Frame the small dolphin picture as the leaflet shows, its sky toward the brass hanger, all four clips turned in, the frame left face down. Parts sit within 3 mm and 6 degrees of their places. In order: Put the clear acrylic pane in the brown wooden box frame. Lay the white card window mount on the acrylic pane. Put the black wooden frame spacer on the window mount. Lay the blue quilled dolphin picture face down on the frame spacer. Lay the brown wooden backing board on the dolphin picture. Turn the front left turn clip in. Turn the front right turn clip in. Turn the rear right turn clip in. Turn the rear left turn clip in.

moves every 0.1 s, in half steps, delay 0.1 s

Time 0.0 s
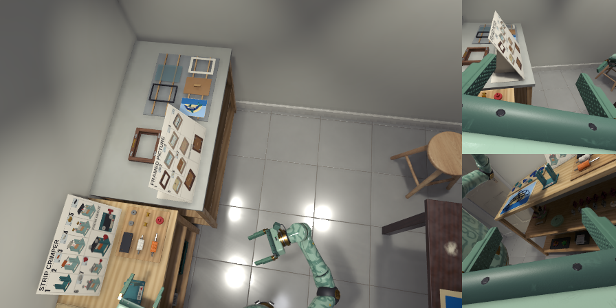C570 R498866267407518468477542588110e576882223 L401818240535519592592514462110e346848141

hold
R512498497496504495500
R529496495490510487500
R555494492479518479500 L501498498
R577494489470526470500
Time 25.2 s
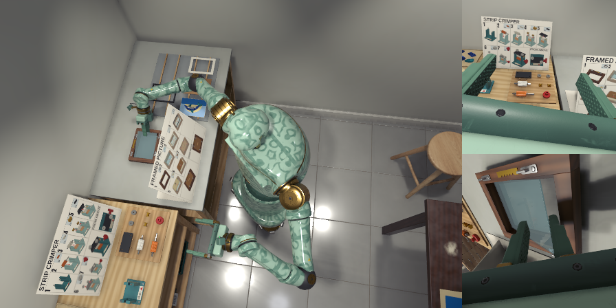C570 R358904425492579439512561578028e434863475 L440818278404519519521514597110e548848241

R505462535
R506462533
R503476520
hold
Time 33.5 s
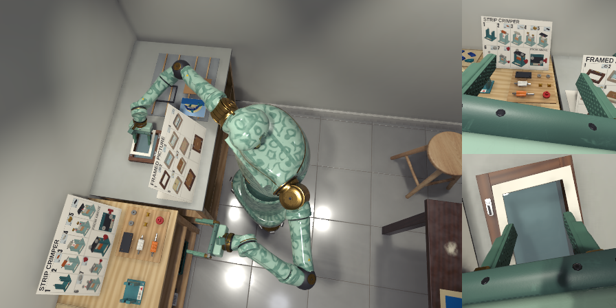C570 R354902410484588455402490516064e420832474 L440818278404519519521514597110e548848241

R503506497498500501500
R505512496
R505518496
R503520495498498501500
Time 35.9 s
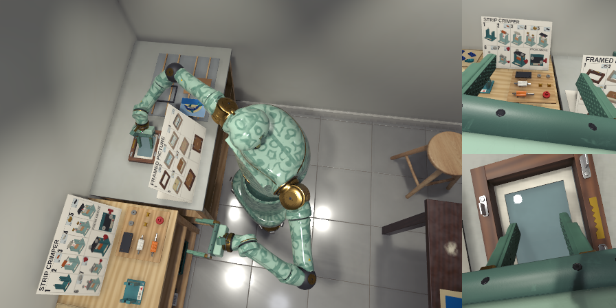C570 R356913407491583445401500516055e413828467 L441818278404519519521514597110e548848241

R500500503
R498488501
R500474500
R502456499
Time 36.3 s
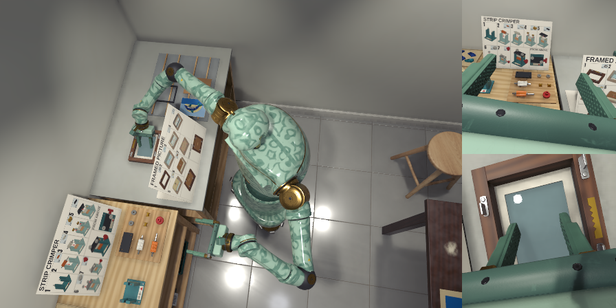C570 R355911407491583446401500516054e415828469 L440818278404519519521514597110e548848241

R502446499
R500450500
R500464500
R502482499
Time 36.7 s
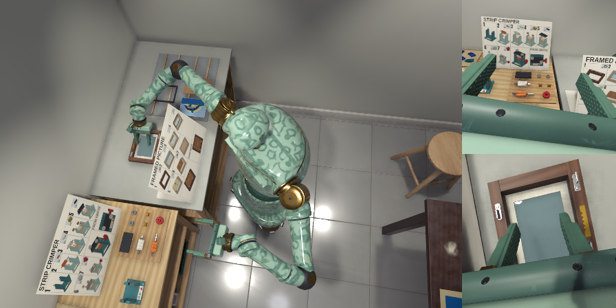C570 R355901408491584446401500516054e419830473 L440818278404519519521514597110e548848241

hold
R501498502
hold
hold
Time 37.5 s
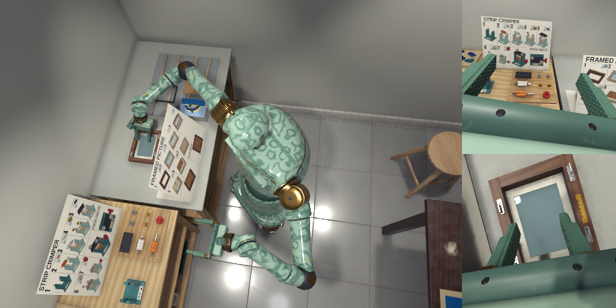C570 R358898416485585450405502531054e428843479 L440818278404519519521514597110e548848241

R528484605512558493500
R532484616512564493513
R531488619509566495500
R532492620507566499500
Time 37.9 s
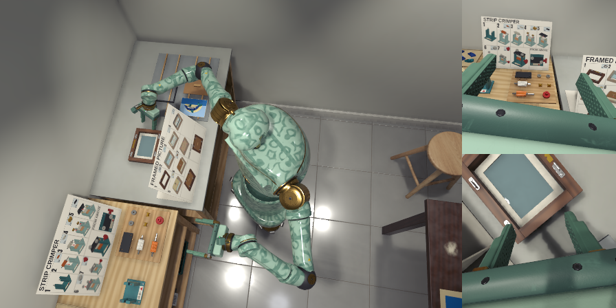C570 R364895439470589467428502570067e447854485 L441818278404519519521514597110e548848241

R532496620506566501500
R533500620505566503500
R533504620502566506500
R534506619500566510500
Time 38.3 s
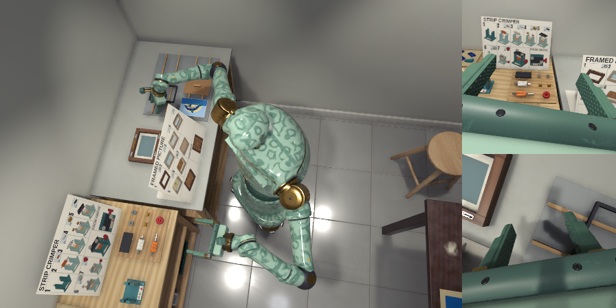C570 R371895465457589487470499595067e465860487 L440818278404519519521514597110e548848241

R531510611497560513500
R529512600497554513500
R521510578499542511500
R515506554499530508500
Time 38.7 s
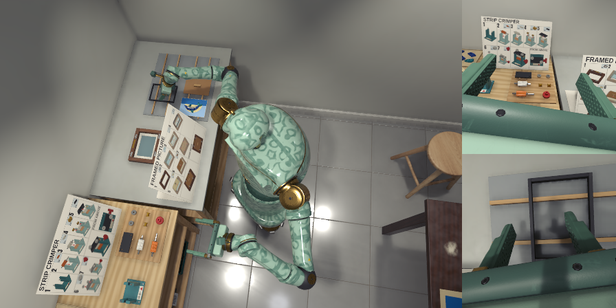C570 R377898486447585504509500600067e477866484 L441818278404519519521514597110e548848241

R509504531501516504500
R503500510501506502500
hold
R500500500
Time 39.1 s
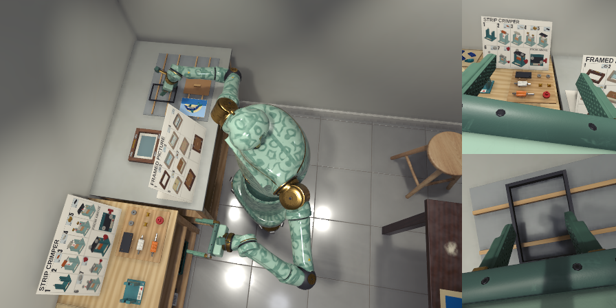C570 R378898490446584508516500599067e479868483 L440818278404519519521514597110e548848241

R500502500
R494512502
R487522503
R481534505
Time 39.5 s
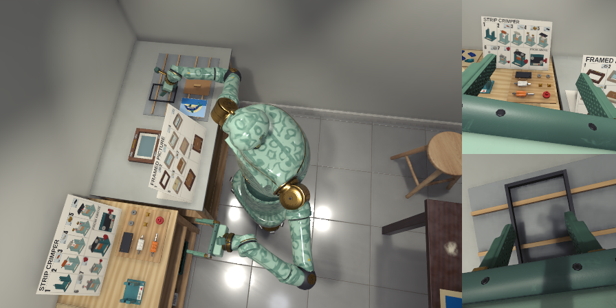C570 R377901490446584509516500599067e478868483 L441818278404519519521514597110e548848241

R479542506501502502500
R485538504
R491530502
R498520501
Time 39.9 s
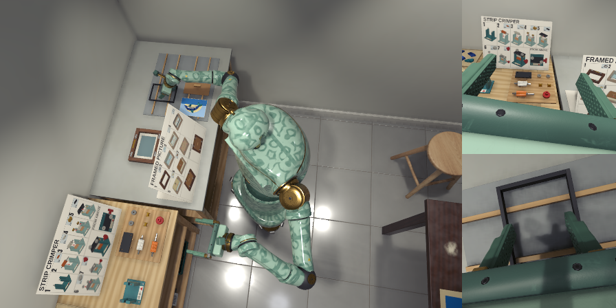C570 R374909491446584510517500599067e475872481 L440818278404519519521514597110e548848241

R500514500502500499514
hold
R500502500
hold
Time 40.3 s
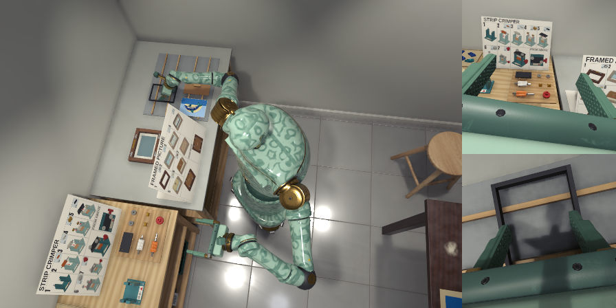C570 R374911491446584510517499599079e475873481 L441818278404519519521514597110e548848241

R501502502500500500500
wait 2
R500486500
R502468499
R498446491502494499500
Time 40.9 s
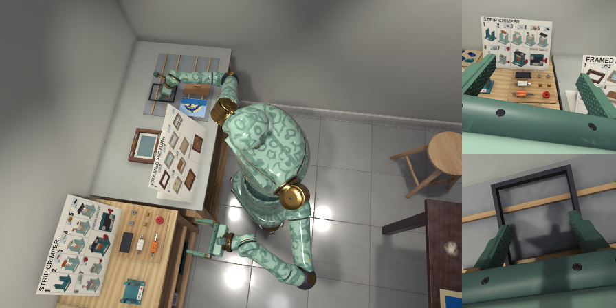C570 R374908491446584510517499598079e475871481 L440818278404519519521514597110e548848241

R495430478502488496500
R490418459503478495500
R485416440505468491500
R482420420507456489500
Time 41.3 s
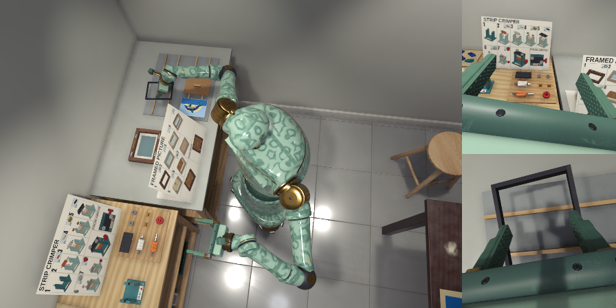C570 R372891483448586504501496600079e470861487 L441818278404519519521514597110e548848241

R478426402507446487500
R475440392506440488500
R474454385505436491500
R474474382505434493500
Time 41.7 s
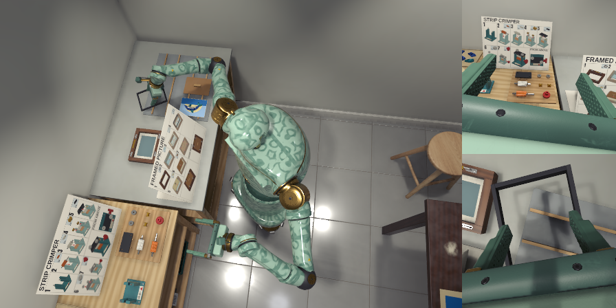C570 R366878460458590488459493591079e456849489 L440818278404519519521514597110e548848241

R473492380503432495500
R473514380500434497500
R474534382497434500500
R477552388495436504500
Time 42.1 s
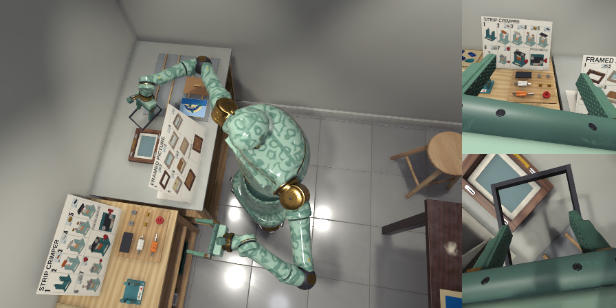C570 R361881434470591471421493560079e439842485 L440818278404519519521514597110e548848241

R477564395494440505500
R480570408495448507500
R483570421493456508500
R488558443492466506500
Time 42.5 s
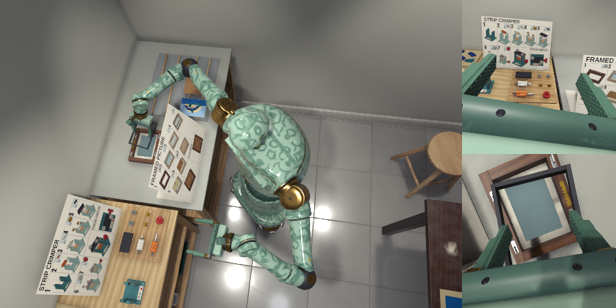C570 R356895414481589458404492525079e425836478 L440818278404519519521514597110e548848241

R491542463495478504500
R495522484498490504500
hold
R501500502
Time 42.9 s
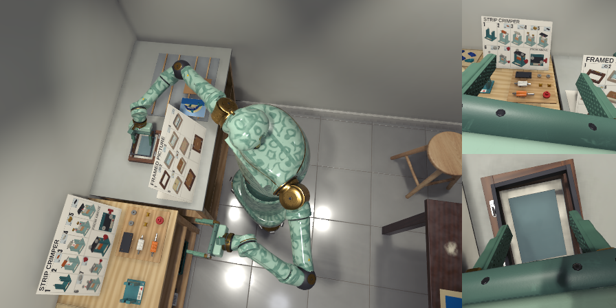C570 R355901409484588455402490515079e420832474 L440818278404519519521514597110e548848241

hold
hold
R499506498
R500512497499498498500
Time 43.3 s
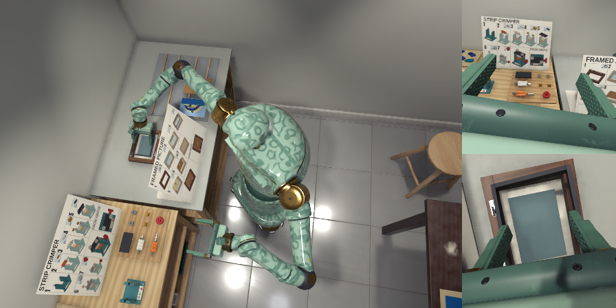C570 R355901408484588455402490515079e420832474 L440818278404519519521514597110e548848241

R502518499
R502520499
R502518499
R503512497
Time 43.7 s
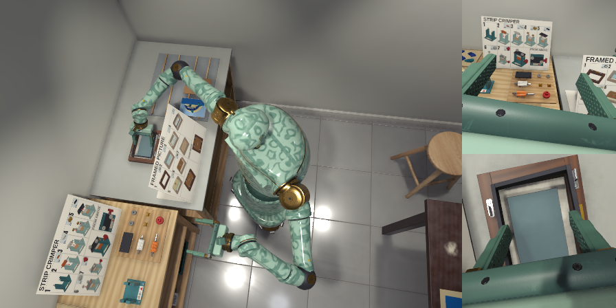C570 R355906408485588454402491514079e418831472 L440818278404519519521514597110e548848241

R503508495
R503506495
R503508497499500498500
R503512500
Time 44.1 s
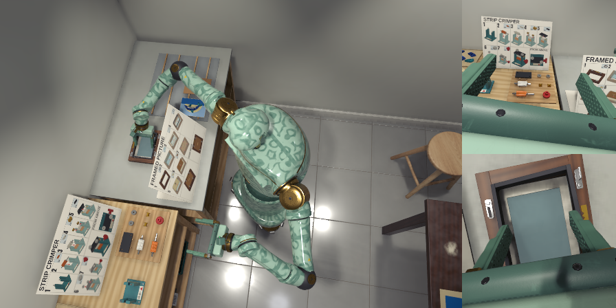C570 R355907407485587454401491515079e418831472 L440818278404519519521514597110e548848241

R503512500496500495500
R501512502493500495500
R501512502492500493500
R500512503492500491500e484488487
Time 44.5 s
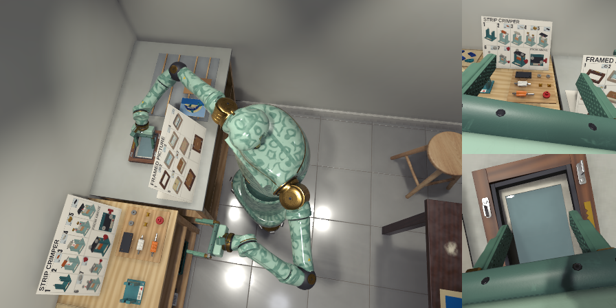C570 R355910407488586450401495515079e416831470 L440818278404519519521514597110e548848241

R500510503492500491500e485488484
R497506503493500495500e488492489
hold
R500500500499502498500
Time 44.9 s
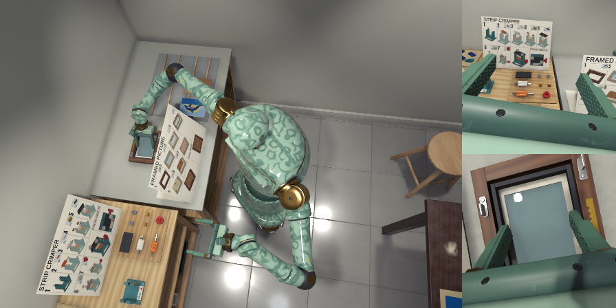C570 R355912407492584446401500515079e414829468 L441818278404519519521514597110e548848241

hold
hold
R501500502500500500490
hold
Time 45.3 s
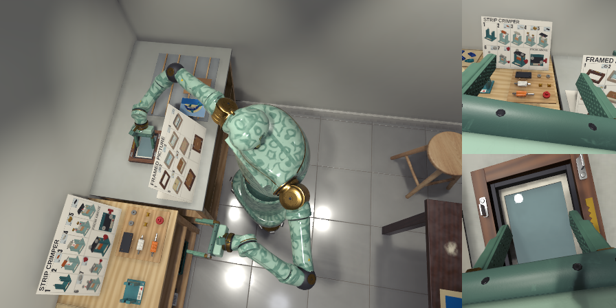C570 R355912407492583446401501516069e414829468 L440818278404519519521514597110e548848241

R500500500
hold
R500496500
R501486502
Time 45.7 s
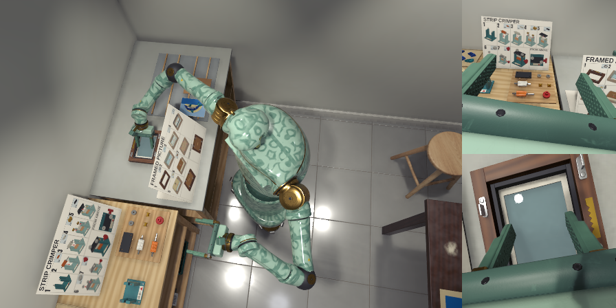C570 R355912407492584446401501516069e414829468 L440818278404519519521514597110e548848241

R500474500
R500458500
R500448500
R502452499
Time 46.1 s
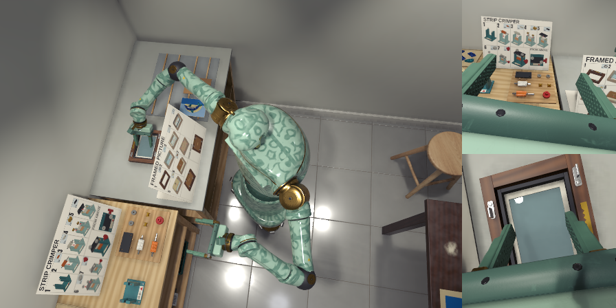C570 R355904407492584446401501516069e417830471 L440818278404519519521514597110e548848241

R502466499
R500482500
hold
hold
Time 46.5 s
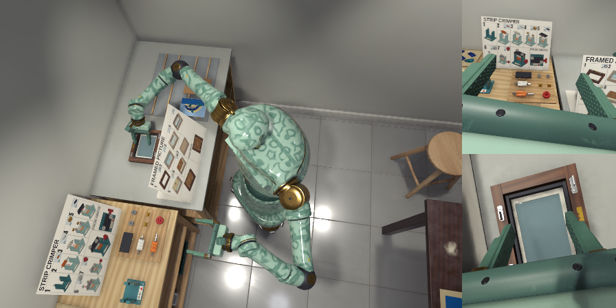C570 R355899407492584446401501516069e419831473 L440818278404519519521514597110e548848241

hold
R502496499 L501496502
R502488499e499484498 L501488502e500492503
R501476502e497464497 L503476500e501484507
R503464503e498448494 L504466502e502474509
